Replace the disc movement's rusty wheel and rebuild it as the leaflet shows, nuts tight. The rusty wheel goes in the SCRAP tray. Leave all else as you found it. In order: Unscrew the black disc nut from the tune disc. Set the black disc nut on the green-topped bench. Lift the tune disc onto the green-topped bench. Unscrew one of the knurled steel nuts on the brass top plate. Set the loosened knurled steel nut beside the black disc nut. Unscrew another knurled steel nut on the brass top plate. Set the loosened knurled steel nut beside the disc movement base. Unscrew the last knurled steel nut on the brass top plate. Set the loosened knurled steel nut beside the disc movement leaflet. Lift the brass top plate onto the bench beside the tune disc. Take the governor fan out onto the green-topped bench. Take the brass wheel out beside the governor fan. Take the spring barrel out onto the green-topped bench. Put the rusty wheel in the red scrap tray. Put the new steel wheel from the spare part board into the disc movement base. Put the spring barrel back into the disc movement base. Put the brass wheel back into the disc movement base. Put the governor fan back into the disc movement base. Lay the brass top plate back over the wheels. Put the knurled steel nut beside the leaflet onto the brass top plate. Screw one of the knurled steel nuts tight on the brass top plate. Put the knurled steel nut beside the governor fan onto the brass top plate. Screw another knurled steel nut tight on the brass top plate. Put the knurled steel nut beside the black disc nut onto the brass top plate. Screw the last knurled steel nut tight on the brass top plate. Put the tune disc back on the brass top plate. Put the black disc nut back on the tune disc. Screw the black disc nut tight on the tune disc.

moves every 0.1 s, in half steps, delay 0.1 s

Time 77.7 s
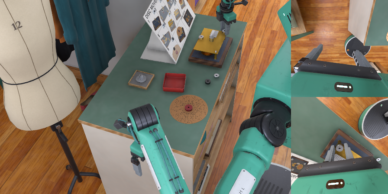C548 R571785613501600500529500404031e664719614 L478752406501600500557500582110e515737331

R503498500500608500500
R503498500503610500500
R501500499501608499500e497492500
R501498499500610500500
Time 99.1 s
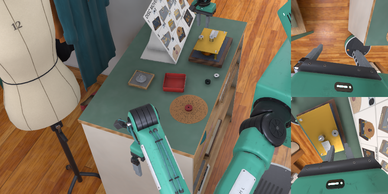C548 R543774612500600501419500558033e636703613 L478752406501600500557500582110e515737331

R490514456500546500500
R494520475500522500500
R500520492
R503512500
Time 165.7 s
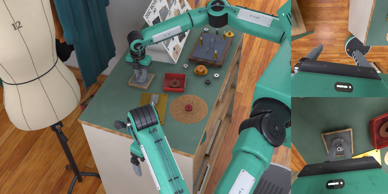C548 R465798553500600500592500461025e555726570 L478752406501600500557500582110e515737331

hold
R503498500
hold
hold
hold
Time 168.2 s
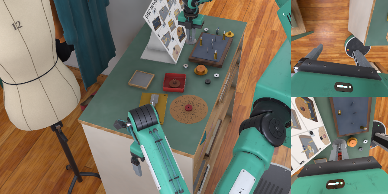C548 R529768583500600500592500461012e615703610 L478752406501600500557500582110e515737331

R603518547
R593524543
R573540534
R551552523
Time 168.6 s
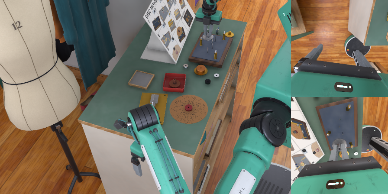C548 R550773593500600500592500461012e638708615 L478752406501600500557500582110e515737331

R527544510
R510528501
R503512500
hold
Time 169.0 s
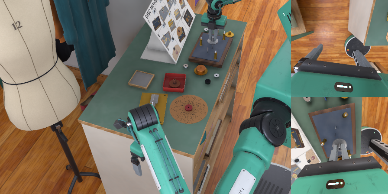C548 R554781595500600500592500461012e645713616 L478752406501600500557500582110e515737331

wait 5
R501498499
hold
hold
hold
R501506501
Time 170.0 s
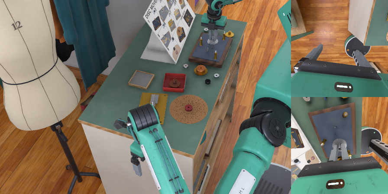C548 R554782595500600500592500461012e644713616 L478752406501600500557500582110e515737331

R501512501
R500514500e494498500
R501512499
R501506499
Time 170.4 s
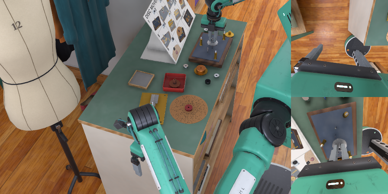C548 R554784596500600500592500461012e644714616 L478752406501600500557500582110e515737331

R503502500
hold
hold
R501506499
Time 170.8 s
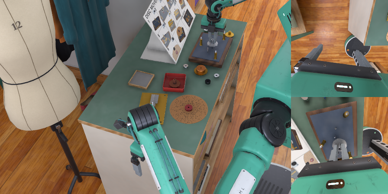C548 R554785596500600500592500461012e644714616 L478752406501600500557500582110e515737331

R501516499
R503526500
R503528500
R503522500
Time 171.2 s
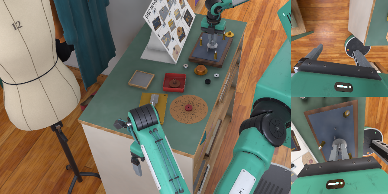C548 R554789596500600500592500461012e643715616 L478752406501600500557500582110e515737331

R501514499
R501506499
hold
hold
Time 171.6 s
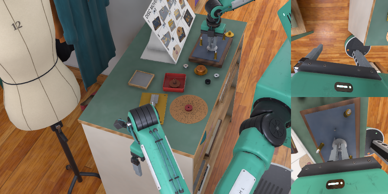C548 R554792596500600500592500461012e643717616 L478752406501600500557500582110e515737331

R503502500499500501513
hold
hold
hold
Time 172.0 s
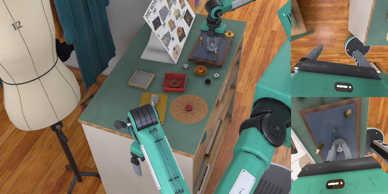C548 R554793596500600500592500461025e643717616 L478752406501600500557500582110e515737331

R501496499
R501484499
R503466500
R503442500
R500424497e503468494
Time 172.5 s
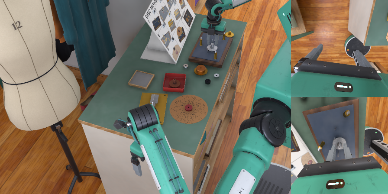C548 R554788596500600500592500461025e644716616 L478752406501600500557500582110e515737331

R494414486
R486416472500500500532
R475452446
R461490423e432472491
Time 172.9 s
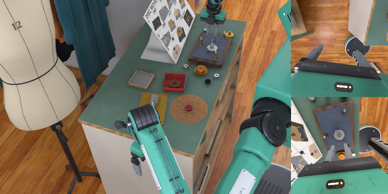C548 R551770591499600500592501461040e643709615 L478752406501600500557500582110e515737331

R457524413
R457540413
R461552421500500500500
R468556431
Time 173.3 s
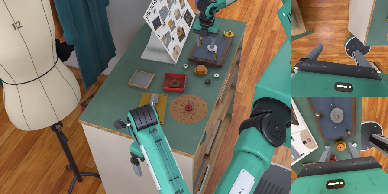C548 R542776572500600500592500461057e627705613 L477752406501600500557500582110e515737331

R478560449
R486562466e453520493
R494548483
R501528496
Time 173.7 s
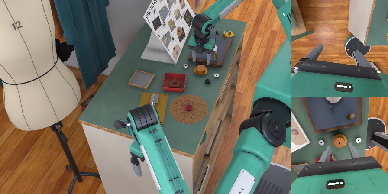C548 R537790562500600500592500461057e613709611 L477752406501600500557500582110e515737331

R504512501
hold
hold
hold
hold
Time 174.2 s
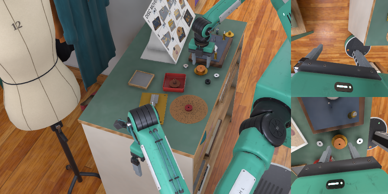C548 R537792562500600500592500461057e612711611 L478752406501600500557500582110e515737331

R503508500
R503518500
R503526500
R503528500
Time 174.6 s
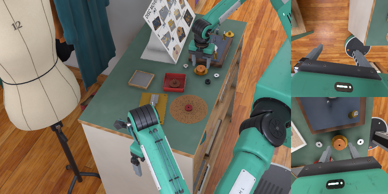C548 R537795562500600500592500461057e611712611 L478752406501600500557500582110e515737331

R503526500
R501520501
R503510500
R503502500
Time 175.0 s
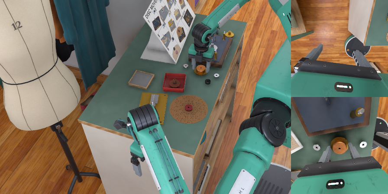C548 R537800562500600500592500461057e610715611 L478752406501600500557500582110e515737331

hold
R501498501500500500460
R503498500500500500460
R503498500500500500460
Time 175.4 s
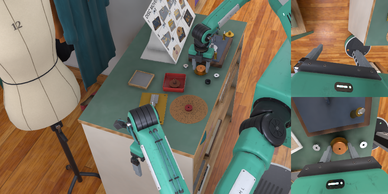C548 R536800562500600500592500461045e610715611 L478752406501600500557500582110e515737331

R503498500500500500490
R503498500500500500490
R503498500500500500490
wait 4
R501486501
R503470503
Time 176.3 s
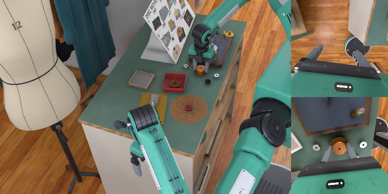C548 R537801562500600500592500461045e610715611 L478752406501600500557500582110e515737331

R507446513e521472502
R514430526e538466504
R522426545e552474507
R529434564e565486512
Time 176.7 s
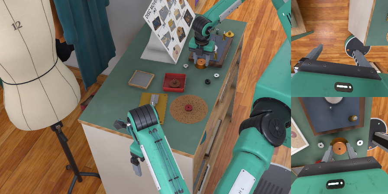C548 R538790565500600500592500461045e615710612 L477752406501600500557500582110e515737331

R533448577e571492512
R536462582e569498510
R532486569e552506507
R525506554e537512506
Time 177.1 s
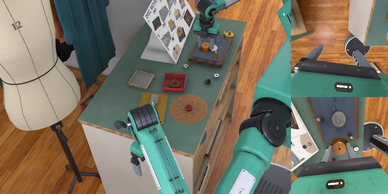C548 R544779580500600500592500461045e630708614 L478752406501600500557500582110e515737331

R514516528e518512504
R506518509e499508501
hold
R501502499
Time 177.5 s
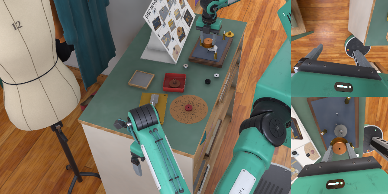C548 R547781588500600500592500461045e635710615 L478752406501600500557500582110e515737331

hold
hold
hold
R501504499
R503510497
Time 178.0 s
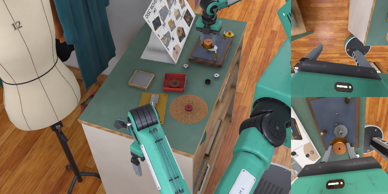C548 R547782588500600500592500461045e635710615 L478752406501600500557500582110e515737331

R504514499
R503514500
hold
hold
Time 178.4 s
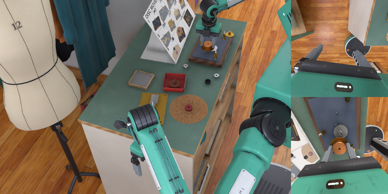C548 R547785588500600500592500461045e635712615 L478752406501600500557500582110e515737331

hold
R503506500
R503516500
R501526499
R501528499
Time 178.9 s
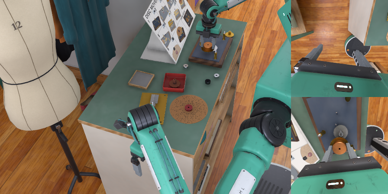C548 R547787588500600500592500461045e635713616 L478752406501600500557500582110e515737331

R503522500
R503514500
hold
hold
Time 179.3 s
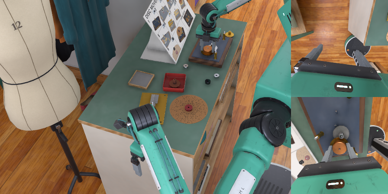C548 R547792588500600500592500461045e634715616 L478752406501600500557500582110e515737331

hold
R501502499499500501513
hold
R503502500500500500500
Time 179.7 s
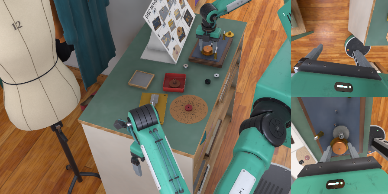C548 R547793588500600500592500461058e634715616 L478752406501600500557500582110e515737331

hold
R503494500
R503482500
R503466500
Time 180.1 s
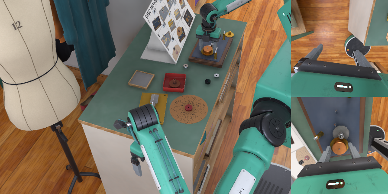C548 R547792588500600500592500461058e634715616 L478752406501600500557500582110e515737331

R503442500e503474494
R504420501e510466493
R510410510e518468493
R522414526500500500468
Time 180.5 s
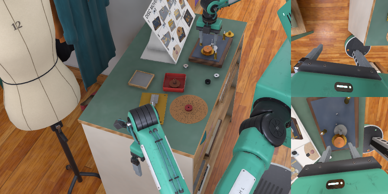C548 R548778588500600500592500461058e636710615 L478752406501600500557500582110e515737331

R544444550
R562480571
R569510581
R569528581e574530498
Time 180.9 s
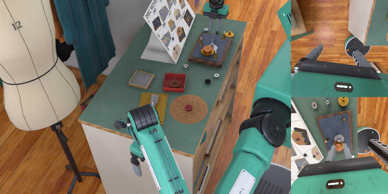C548 R558769600500600500592500461026e649710615 L478752406501600500557500582110e515737331

R570536580e569528493
R569536578
R565540574
R559546568
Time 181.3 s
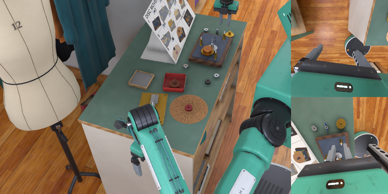C548 R573777618500600500592500461026e665717614 L478752406501600500557500582110e515737331

R545554551
R530558533
R515546516
R506530503
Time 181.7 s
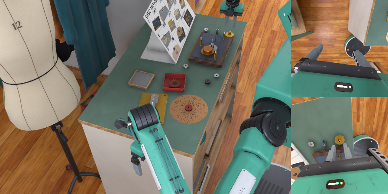C548 R581789628500600500592500461026e673723612 L478752407501600500557500582110e515737331

R501512499
hold
hold
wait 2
R500506497
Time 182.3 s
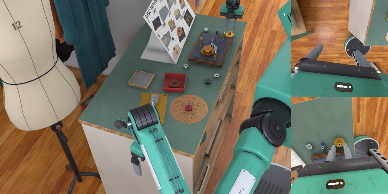C548 R582792629500600500592500461026e673724612 L478752407501600500557500582110e515737331

R501518496
R503526497
R501528499e491498503
R501526499
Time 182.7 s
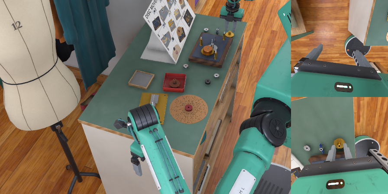C548 R582796628500600500592500461026e672725612 L478752406501600500557500582110e515737331

R501520499
R501512499
hold
hold
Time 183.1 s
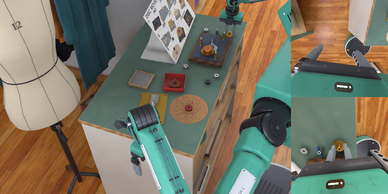C548 R581800628500600500592500461026e671725613 L478752407501600500557500582110e515737331

R501496499500500500474
hold
R501498499
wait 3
R501484499
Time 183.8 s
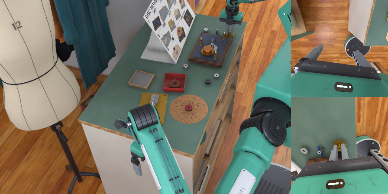C548 R581800628500600500592500461012e671725613 L478752406501600500557500582110e515737331

R501466499
R500440497
R496420493
R482412482
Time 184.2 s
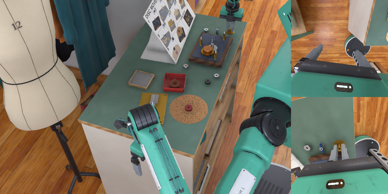C548 R581793628500600500592500461012e673724612 L478752407501600500557500582110e515737331

R465420467e467470507
R447440449e450460510
R433464435
R427486429
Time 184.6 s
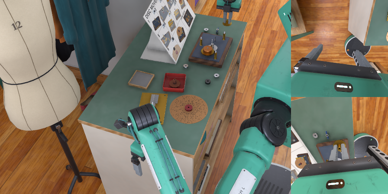C548 R574776621500600500592500461012e667718613 L478752407501600500557500582110e515737331

R428500430
R440516442
R456528456e445490504
R476528476
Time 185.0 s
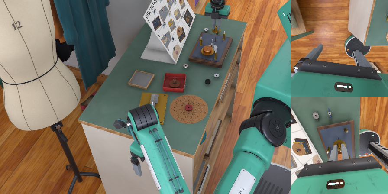C548 R558777607501600500592499461012e651713615 L477752406501600500557500582110e515737331

R494522491
R503512500
hold
hold
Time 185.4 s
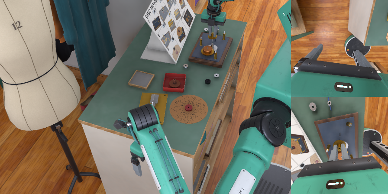C548 R555782603500600500592500461012e647713616 L478752406501600500557500582110e515737331

hold
hold
R503506500
R503512500
R503514500
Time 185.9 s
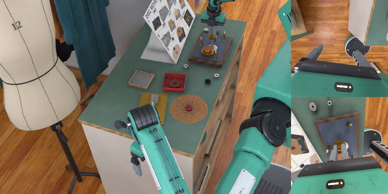C548 R555783603500600500592500461012e647714616 L478752406501600500557500582110e515737331

R503512500
R503508500
hold
hold
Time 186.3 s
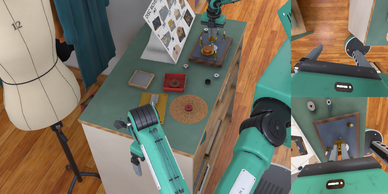C548 R555785604500600500592500461012e646715616 L478752406501600500557500582110e515737331

hold
R503506500
R503516500
R503524500
R501528499
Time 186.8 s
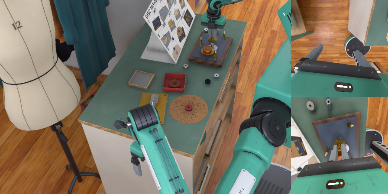C548 R555787604500600500592500461012e646716616 L478752406501600500557500582110e515737331

R501524499
R503514500
hold
R503502500
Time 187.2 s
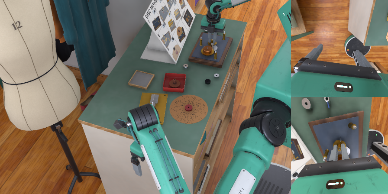C548 R555792604500600500592500461012e645717617 L478752406501600500557500582110e515737331

hold
hold
R503502500500500500514
hold
hold
